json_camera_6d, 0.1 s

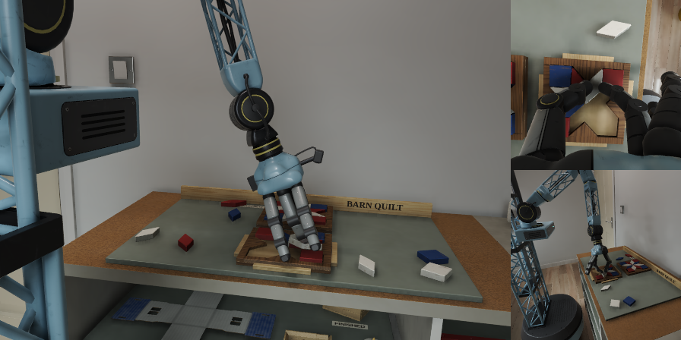R 102 130 931, 40 91 12, -16 20 -97, 9, tips 0 -18 176, 30 114 166, 0 14 177, -30 113 166. Camera 391, 2 -98 -21
{"arm": {"position": [0.102, 0.130, 0.931], "rotation": [0.901, -0.370, -0.227, -0.161, 0.200, -0.966], "gripper": 0.009, "thumb": [0.000, -0.018, 0.176], "index": [0.030, 0.114, 0.166], "middle": [0.000, 0.014, 0.177], "ring": [-0.030, 0.113, 0.166]}}

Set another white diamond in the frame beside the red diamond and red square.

{"arm": {"position": [0.102, 0.138, 0.932], "rotation": [0.901, -0.369, -0.226, -0.160, 0.202, -0.966], "gripper": 0.000, "thumb": [0.000, -0.016, 0.176], "index": [0.030, 0.114, 0.165], "middle": [0.000, 0.012, 0.176], "ring": [-0.030, 0.113, 0.166]}}
